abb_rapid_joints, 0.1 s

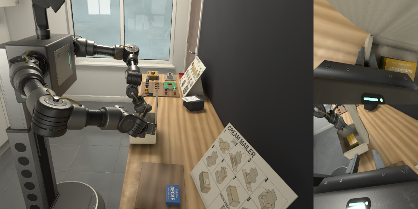R joints 82 58 -101 99 -22 22 -114, 572 -227 189, 25 81 -53, 95 -30 -1, 40. L joints 85 15 -112 100 -64 -40 -7, 575 117 61, 51 2 -86, 1 -100 -1, 9. Torso joints 793. Base. Camera 581 -1183 746, 3 91 -41, 100 -1 4
T_ROB_R: MoveAbsJ [82.0,58.1,-100.9,99.3,-22.3,22.4,-114.2], vmax, fine, tool0;
T_ROB_R: g_MoveTo 40.0;
T_ROB_L: MoveAbsJ [84.6,15.0,-112.3,99.7,-64.5,-39.5,-7.3], vmax, fine, tool0;
T_ROB_L: g_MoveTo 9.1;
Set_torso [792.6];
Set_base [0.0,0.0,0.0];

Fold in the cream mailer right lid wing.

T_ROB_R: MoveAbsJ [76.1,52.6,-98.2,88.5,-14.7,28.5,-115.5], vmax, fine, tool0;
T_ROB_L: MoveAbsJ [82.7,14.8,-112.6,95.7,-60.2,-39.7,-12.2], vmax, fine, tool0;
T_ROB_L: g_MoveTo 0.3;
Set_base [-0.1,0.0,0.0];
